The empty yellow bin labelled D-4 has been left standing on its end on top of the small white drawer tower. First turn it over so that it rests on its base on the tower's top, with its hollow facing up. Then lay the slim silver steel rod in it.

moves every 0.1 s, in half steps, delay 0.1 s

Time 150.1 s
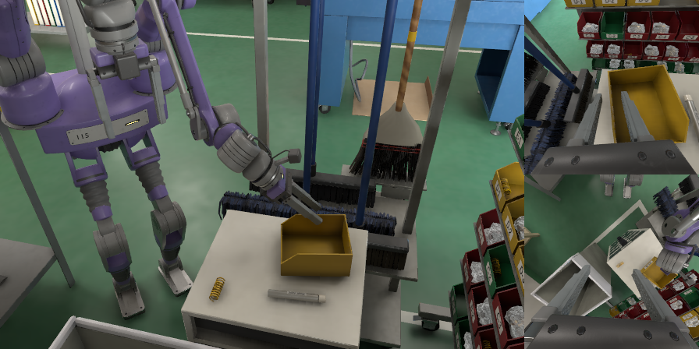C536 R443596415500600500586500551080e368532487 L529668437571570495494500400035e449559503

L450468436501504498500
L442492427499504497500
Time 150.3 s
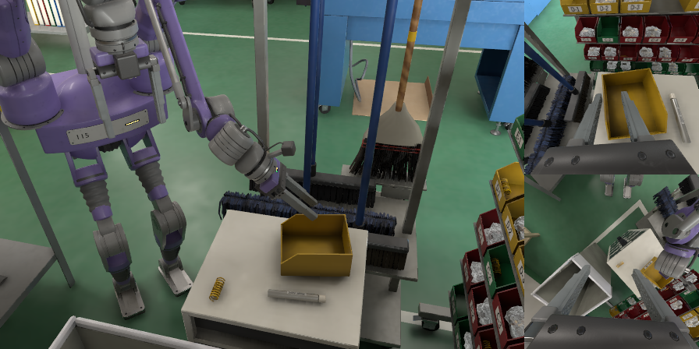C536 R443596415500600500586500551080e368532487 L525662431571570494491500400035e446555504

L439506423499506497503
L438508425
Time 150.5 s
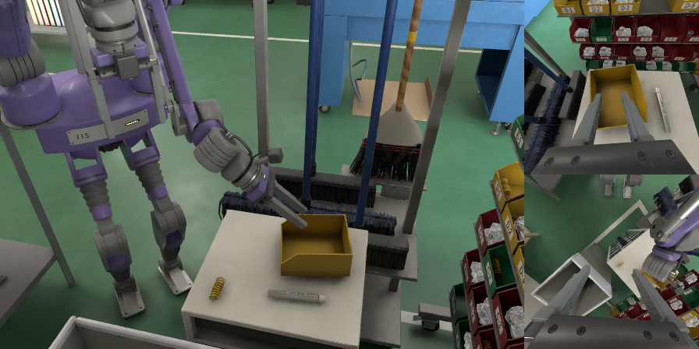C536 R443596415500600500586500551080e368532487 L518662423572569493490500401035e443556502

L437508424501504498500
L438508423499506497500
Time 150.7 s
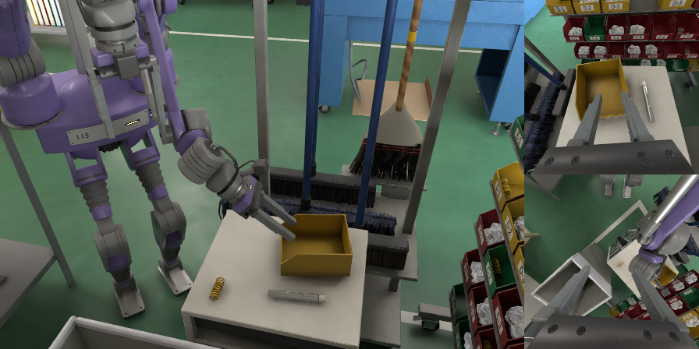C536 R443596415500600500586500551080e368532487 L511663415572569492488500401035e440560498

L438508423498506499500
L439508423500506500500
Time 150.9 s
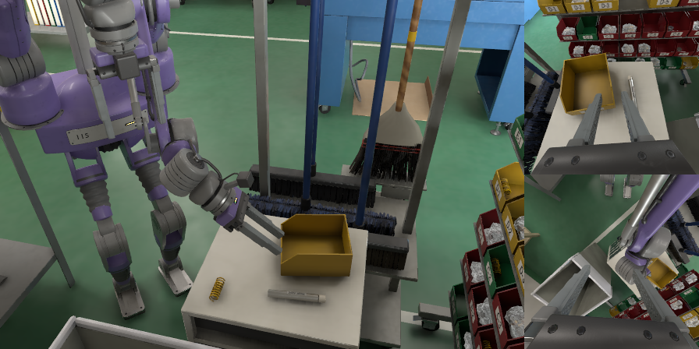C536 R443596415500600500586500551080e368532487 L503664405572568490486500401038e436566493

L448506437
L469504460
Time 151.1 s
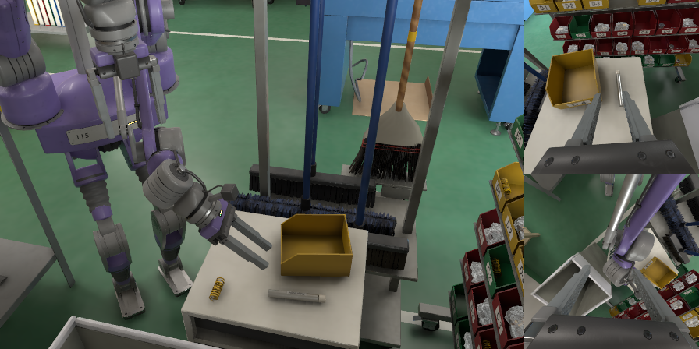C536 R443596415500600500586500551080e368532487 L498664399572568489484500401038e434568491

L486502483498502499500
hold
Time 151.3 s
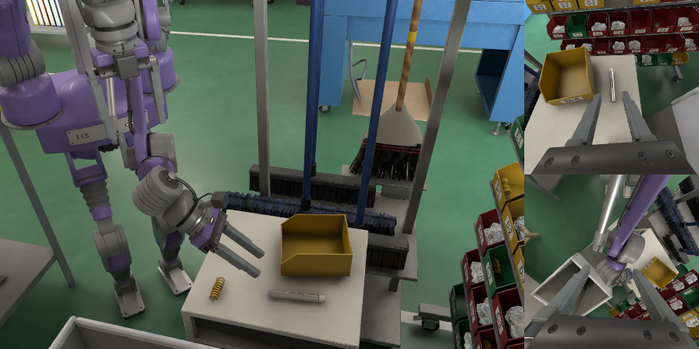C536 R443596415500600500586500551080e368532487 L495665395572568489484500401038e432571489

hold
hold
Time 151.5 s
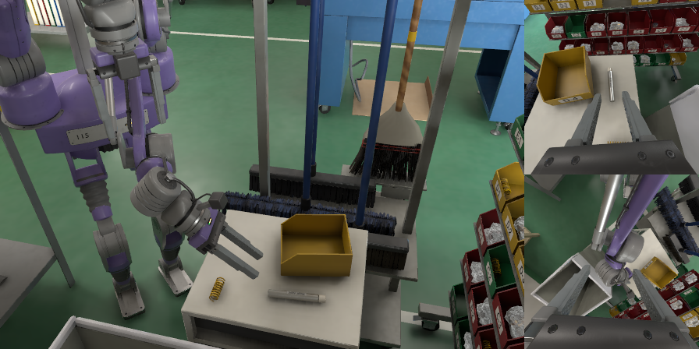C536 R443596415500600500586500551080e368532487 L495665395572568488483500401038e432571489

L517518498
L535538494
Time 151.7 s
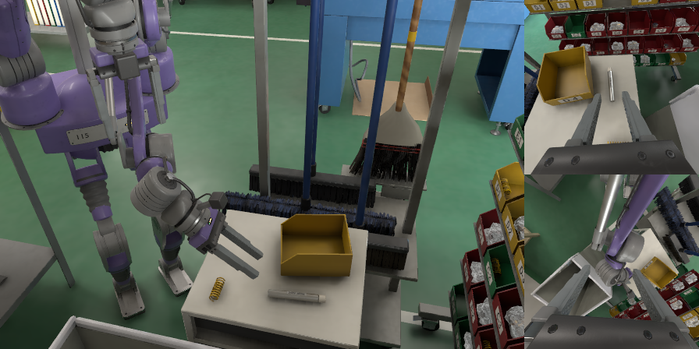C536 R443596415500600500586500551080e368532487 L495665395572568488483500401038e432571489

L550554491502498501500
L560564490
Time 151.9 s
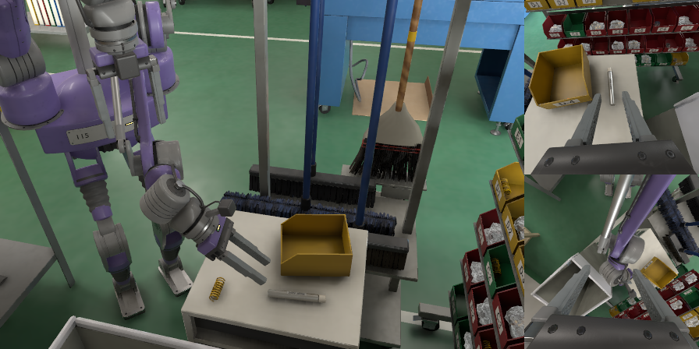C536 R443596415500600500586500551080e368532487 L501672394572568489484500401038e435579487

L567568491
L564564492
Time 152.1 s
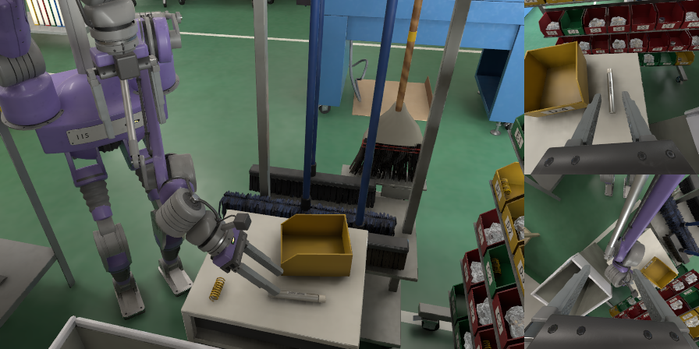C536 R443596415500600500586500551080e368532487 L506677393572568489484501401038e437583486

L544544494
L524522497
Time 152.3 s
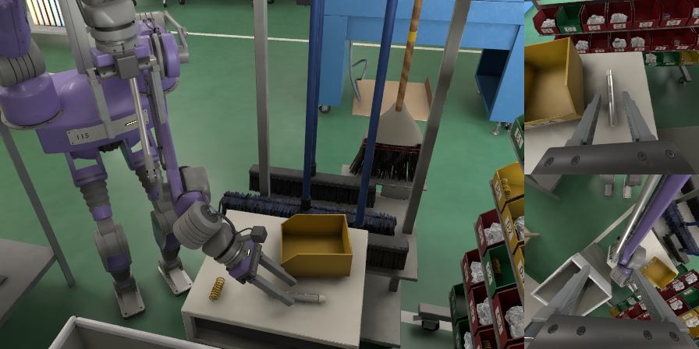C536 R443596415500600500586500551080e368532487 L514685392572568489485501401038e441594485

L508508498
hold
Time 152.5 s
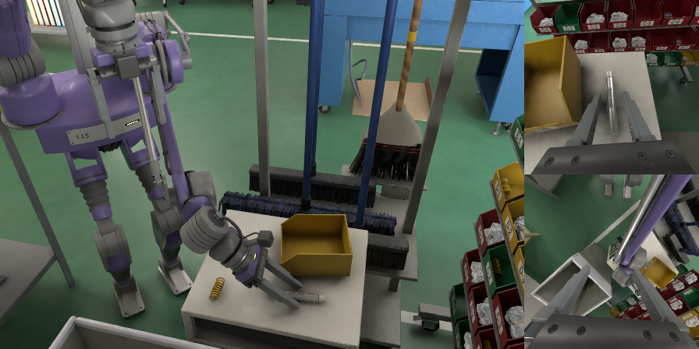C536 R443596415500600500586500551080e368532487 L515686392572568489484500401038e441595485

hold
L500500500500500500461
hold
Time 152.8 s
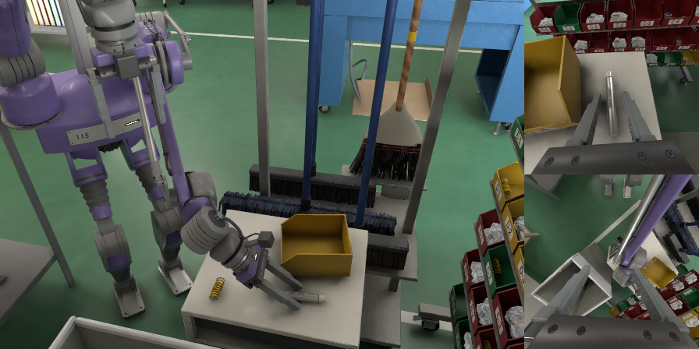C536 R443596415500600500586500551080e368532487 L515686392572568489484500401038e441596485

hold
hold
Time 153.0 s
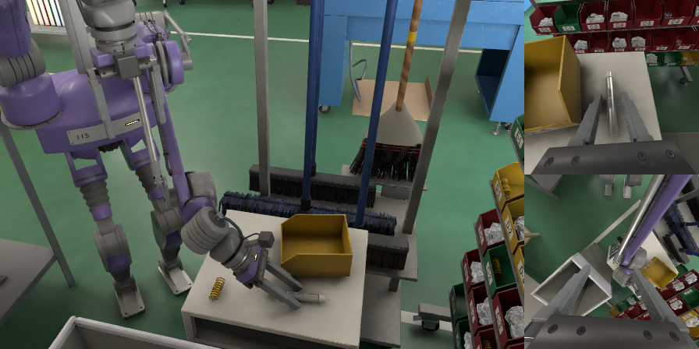C536 R443596415500600500586500551080e368532487 L515686392572568489484500401027e441596485

hold
hold
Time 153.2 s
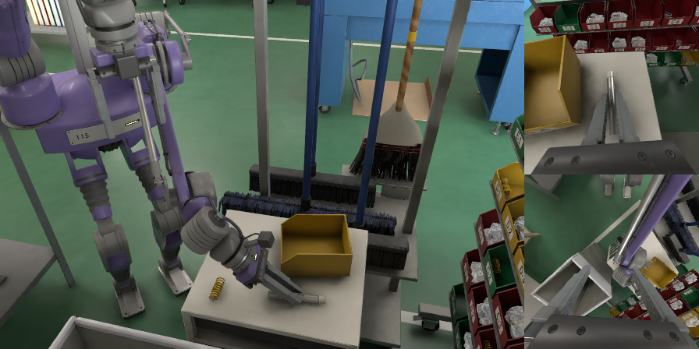C536 R443596415500600500586500551080e368532487 L515686392572568489484500401013e441596485

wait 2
L500478500500498500500
L502452501500494500500
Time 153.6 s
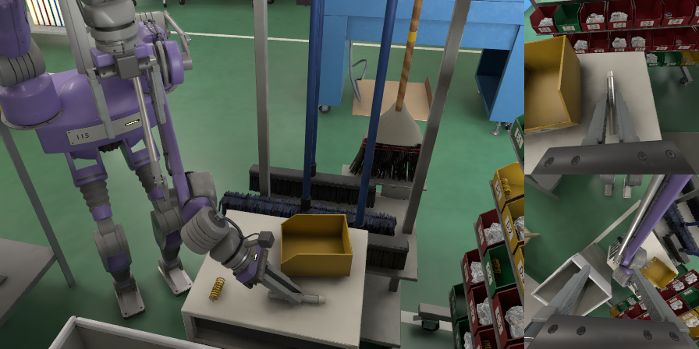C536 R443596415500600500586500551080e368532487 L515686392572568489484500401013e441596485

L502428505500488500500
L504414514500482500500
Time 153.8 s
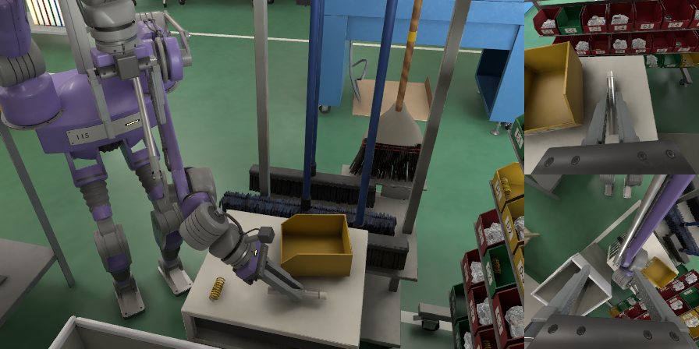C536 R443596415500600500586500551080e368532487 L515681392572569490486500401013e441593486

L511420534500480500500
L521438557501480498500
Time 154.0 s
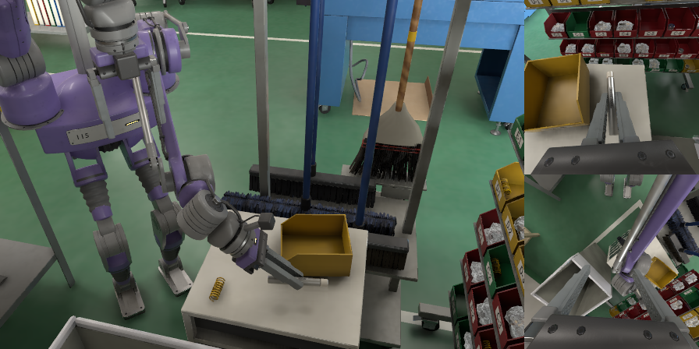C536 R443596415500600500586500551080e368532487 L516672393572569495493500400013e441588486

L531466576501480498500
L536490588500480500500
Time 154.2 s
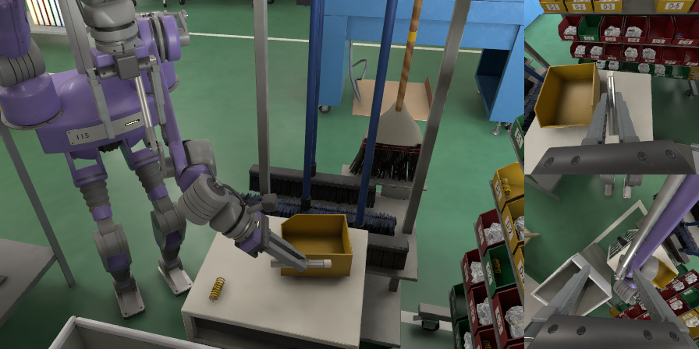C536 R443596415500600500586500551080e368532487 L518665399573568500500500400013e441581488

L536506593500482500500
L533510589500482500500
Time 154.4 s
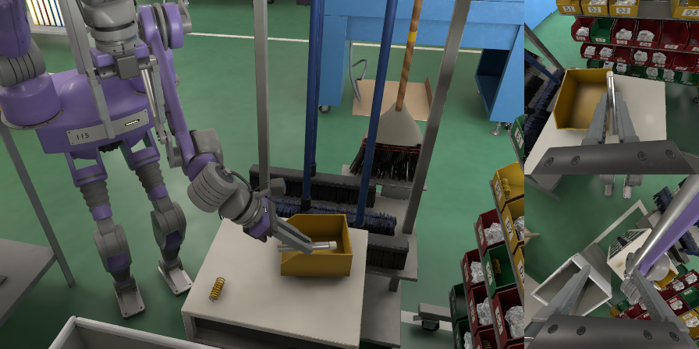C536 R443596415500600500586500551080e368532487 L523663411573568507509500400013e444573492

L523506563502486501500
L511502534502492501500
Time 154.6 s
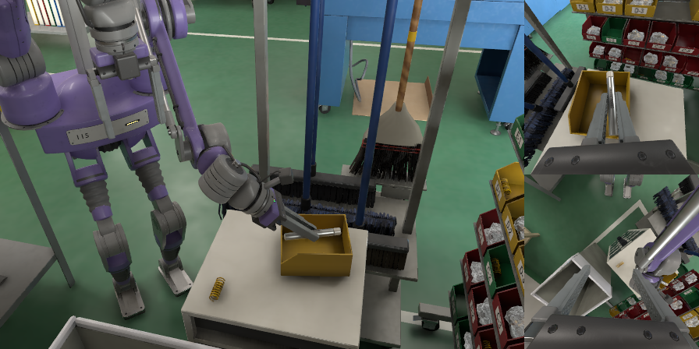C536 R443596415500600500586500551080e368532487 L525664418572568510514500401013e445571494

L503502511
hold
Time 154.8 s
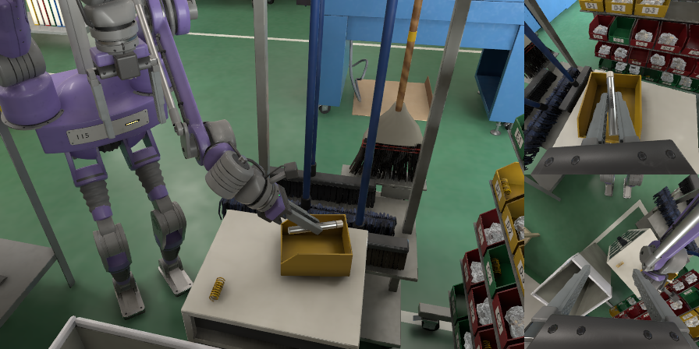C536 R443596415500600500586500551080e368532487 L527665423572569513517501402013e446570495

L502500501
hold
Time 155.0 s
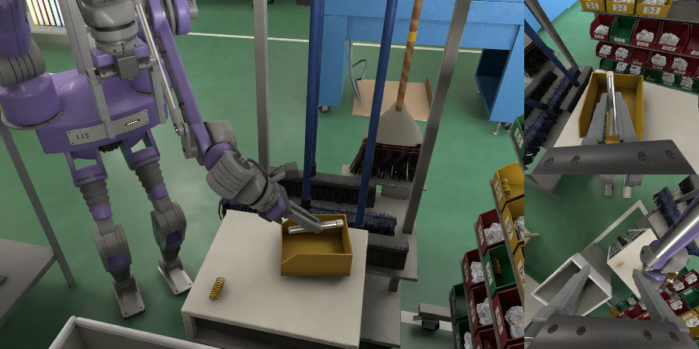C536 R443596415500600500586500551080e368532487 L527665423572569513517501402013e446571495

L500504500
L498526499
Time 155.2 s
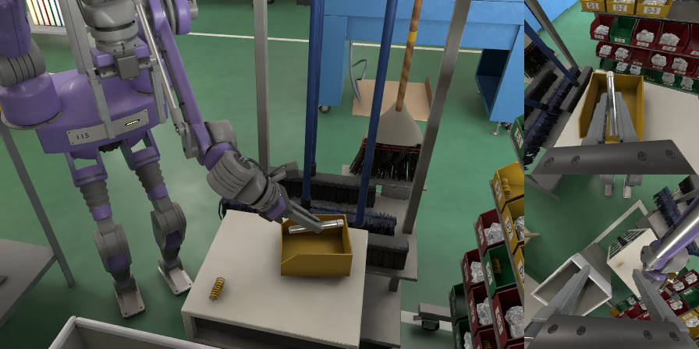C536 R443596415500600500586500551080e368532487 L527665423572569513517501402013e446571494

L499552502
L499578502
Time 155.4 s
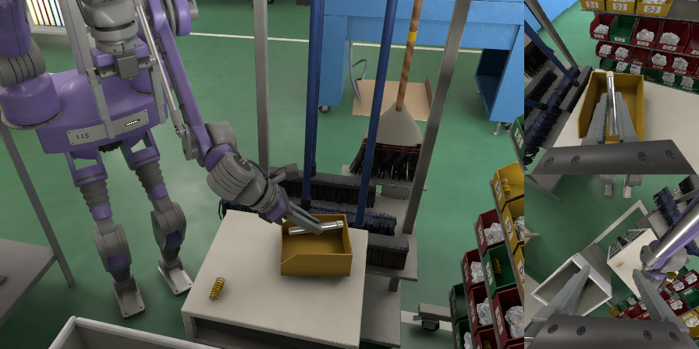C536 R443596415500600500586500551080e368532487 L527669423572568513517501402013e447574493

L500588500
L500566500
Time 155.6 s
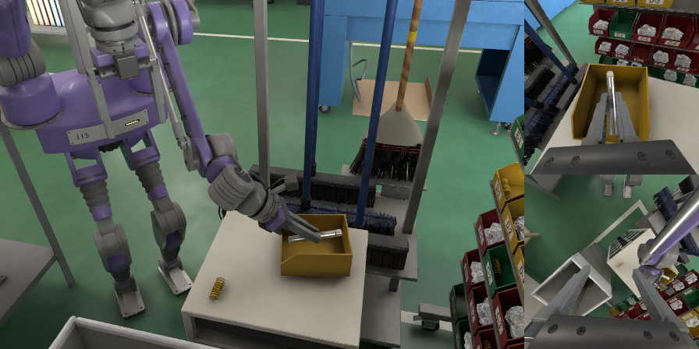C536 R443596415500600500586500551080e368532487 L527678423572568513517501402013e448581491

L500532500
L500510500
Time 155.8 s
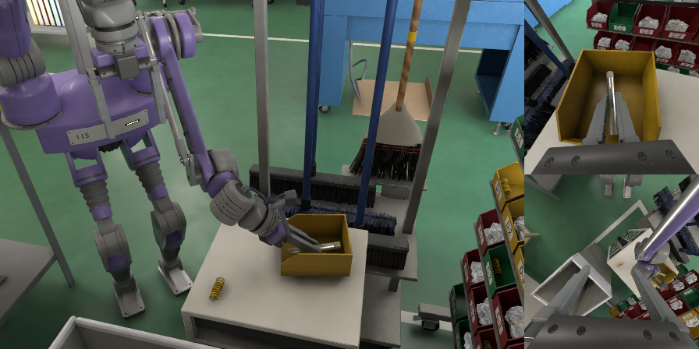C536 R443596415500600500586500551080e368532487 L527683423572568513517501402013e448583490

hold
hold
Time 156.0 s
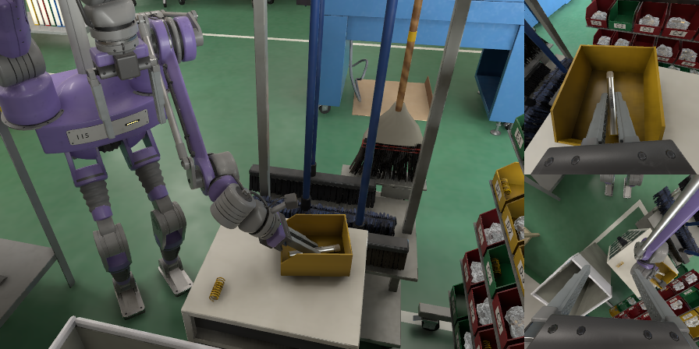C536 R443596415500600500586500551080e368532487 L527685423572568513517501402013e448585490

L500500500500500500513
hold
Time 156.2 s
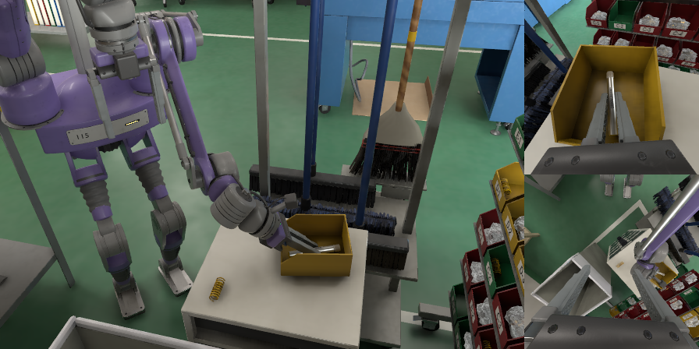C536 R443596415500600500586500551080e368532487 L527685423572568513517501402013e448584490

hold
hold
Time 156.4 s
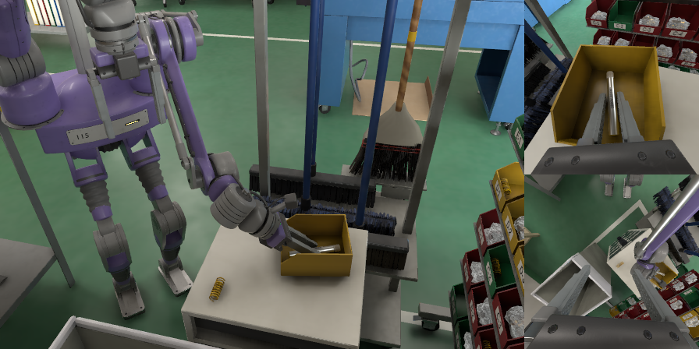C536 R443596415500600500586500551080e368532487 L527685423572568513517501402025e448584490

L500496500
L499476502
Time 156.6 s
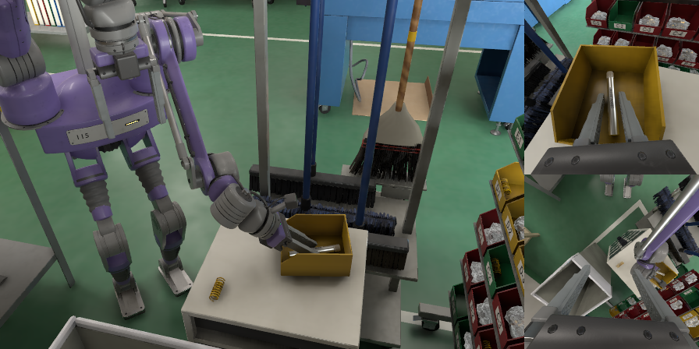C536 R443596415500600500586500551080e368532487 L527684423572568513517501402026e448584490

L499452502
L500430504
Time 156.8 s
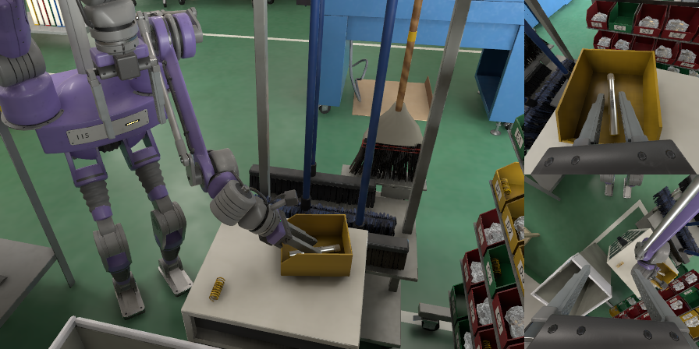C536 R443596415500600500586500551080e368532487 L527680423572568513517501402026e448580491

L500414509500500500514
L500408516
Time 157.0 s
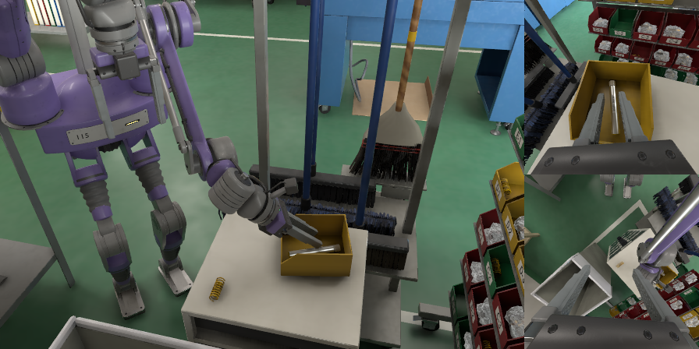C536 R443596415500600500586500551080e368532487 L527670424572569513517501402031e447573494

L498410524500500500535
L497416535
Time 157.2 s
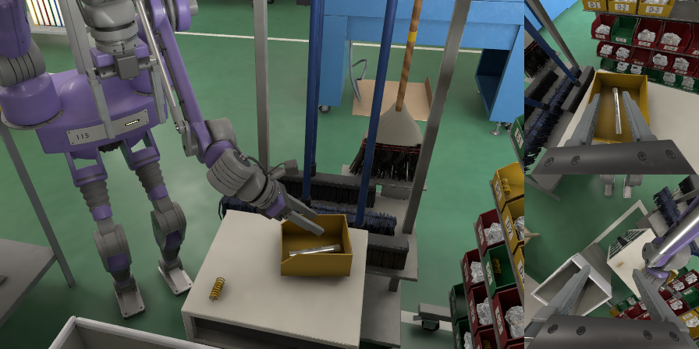C536 R443596415500600500586500551080e368532487 L527663426572569513517501402047e446569495

L497424544501500498526
L498444545
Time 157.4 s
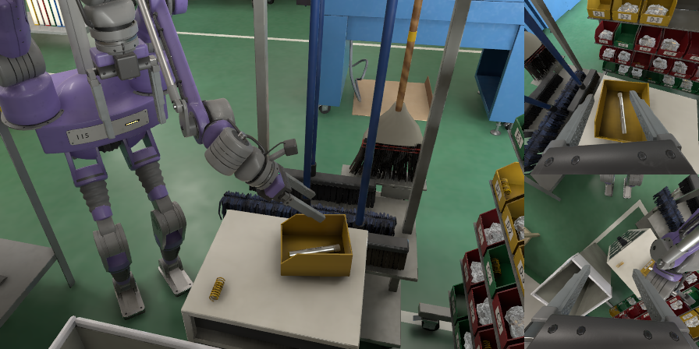C536 R443596415500600500586500551080e368532487 L527652431572568513517501401079e444557502

L498466538
L498484520
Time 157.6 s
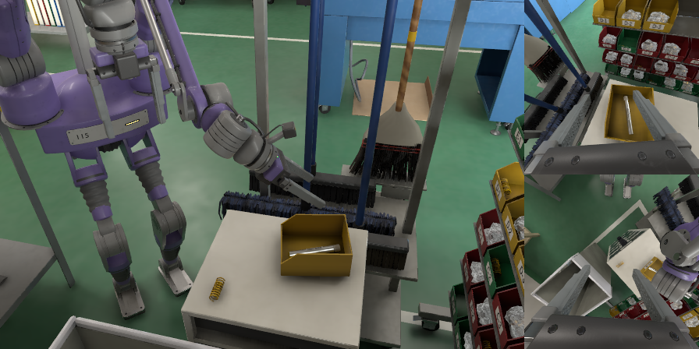C536 R443596415500600500586500551080e368532487 L526648436572568513517501401080e443552505

L499496506
hold
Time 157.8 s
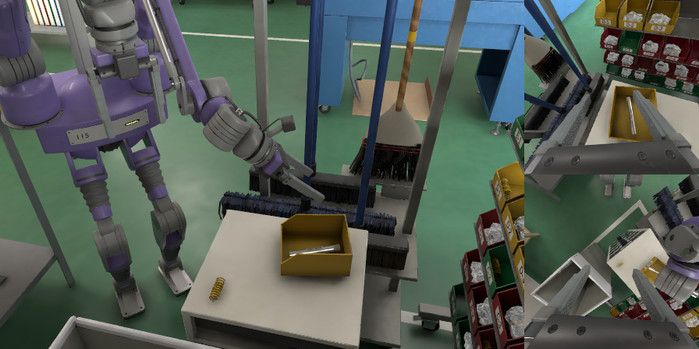C536 R443596415500600500586500551080e368532487 L526647436572568513517501401080e443551506

hold
hold
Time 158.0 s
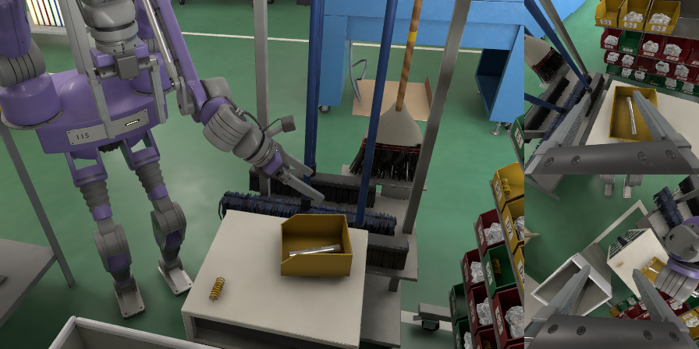C536 R443596415500600500586500551080e368532487 L526647436572568513517501401080e443551506

hold
hold
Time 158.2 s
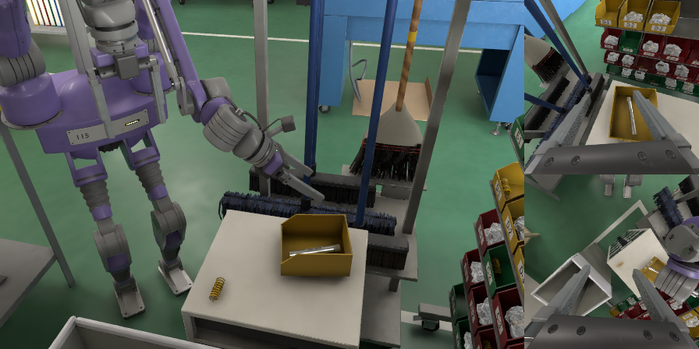C536 R443596415500600500586500551080e368532487 L526647436572568513517501402080e443551506

hold
hold
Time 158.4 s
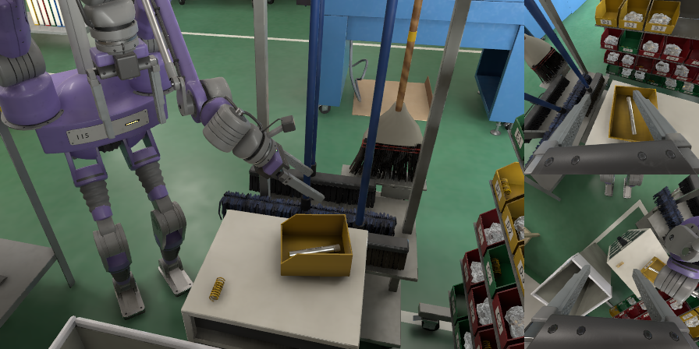C536 R443596415500600500586500551080e368532487 L526647436572568513517501402080e443551506

done
